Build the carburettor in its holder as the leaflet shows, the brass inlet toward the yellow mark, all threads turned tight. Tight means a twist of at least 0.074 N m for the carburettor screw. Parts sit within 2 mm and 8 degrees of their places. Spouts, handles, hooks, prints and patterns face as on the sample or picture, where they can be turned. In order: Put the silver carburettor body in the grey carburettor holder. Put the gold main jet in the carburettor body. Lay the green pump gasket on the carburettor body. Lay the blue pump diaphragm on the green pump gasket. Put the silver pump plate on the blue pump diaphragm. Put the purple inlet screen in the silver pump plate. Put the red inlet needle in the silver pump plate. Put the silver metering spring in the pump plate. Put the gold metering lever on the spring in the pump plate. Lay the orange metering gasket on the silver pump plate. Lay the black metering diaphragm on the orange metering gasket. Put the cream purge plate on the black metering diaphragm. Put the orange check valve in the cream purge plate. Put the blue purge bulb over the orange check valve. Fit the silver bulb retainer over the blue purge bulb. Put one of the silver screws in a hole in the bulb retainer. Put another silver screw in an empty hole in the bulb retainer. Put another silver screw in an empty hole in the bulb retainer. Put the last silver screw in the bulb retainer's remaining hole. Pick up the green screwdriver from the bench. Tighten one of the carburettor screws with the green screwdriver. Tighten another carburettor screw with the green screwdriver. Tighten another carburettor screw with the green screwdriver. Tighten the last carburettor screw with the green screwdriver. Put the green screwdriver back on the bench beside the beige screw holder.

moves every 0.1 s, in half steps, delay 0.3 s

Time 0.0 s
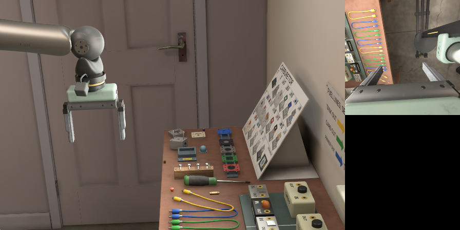C521 R449638564500600500400500500110e360579581

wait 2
B500500499
R500500503 B501500498
R500500503500498500500 B501500497
R500500506 B501500496
R502500504500498500500 B501500495
R500500506500498500500 B502500494
R500500506500498500500 B502500493
R502500507500496500500 B503500492
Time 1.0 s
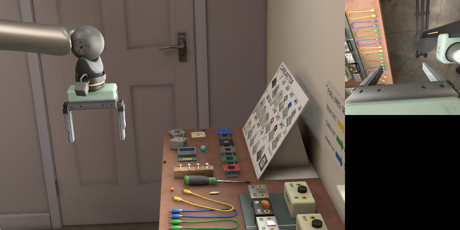C521 R449638564500600500400500500110e360579582

R502500507500496500500 B503500492
R500500508500496500500 B503500491
R500500508500496500500 B503500489
R502500510500496500500 B503500488
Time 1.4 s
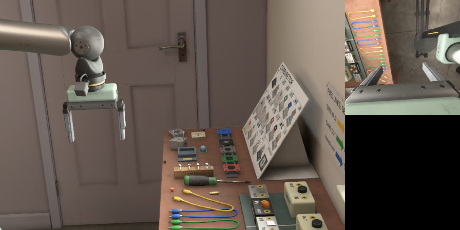C521 R449638564500600500400500500110e360579582

R501500511500494500500 B503500488
R501500511500494500500 B504500487
R503500513500494500500 B505501486
R503500513500494500500 B505501486
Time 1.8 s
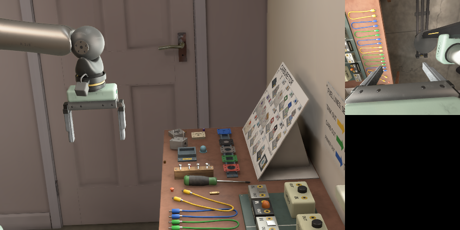C521 R449638564500600500400500500110e361579584

R500500513500494500500 B504500485
R505502514500494500500 B504500484
R504500515500494500500 B505501483
R503500517500494500500 B506501482
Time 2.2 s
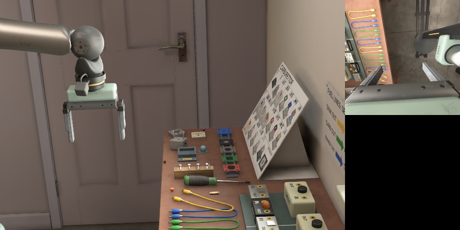C521 R449638565500600500400500500110e361579585

R501500516500492500500 B506500482
R504500515500492500500 B505501481
R503498517500492500500 B505501481
R504498517500492500500 B506501480
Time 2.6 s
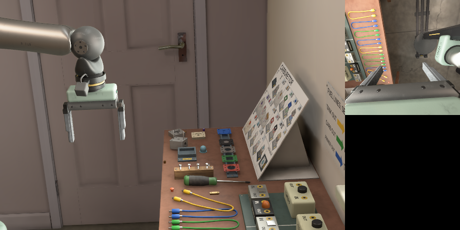C521 R449638565500600500400500500110e361579587

R507502519500492500500 B506502479
R502500520500492500500 B506501479
R505500519500492500500 B506501479
R507500520500492500500 B506502478
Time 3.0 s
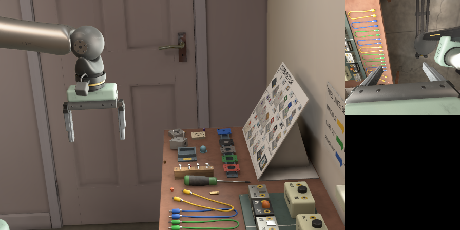C521 R449638564500600500400500500110e362579589

R503498520500490500500 B507502477
R508500520500490500500 B507502477
R507502521500492500500 B506502477
R506500520500492500500 B506502477
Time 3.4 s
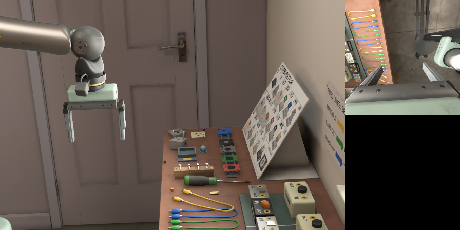C521 R449638564500600500400500500110e362579591

R506500520500490500500 B506502476
R508500523500490500500 B507502476
R506500522500490500500 B507502476
R508500523500490500500 B506503476
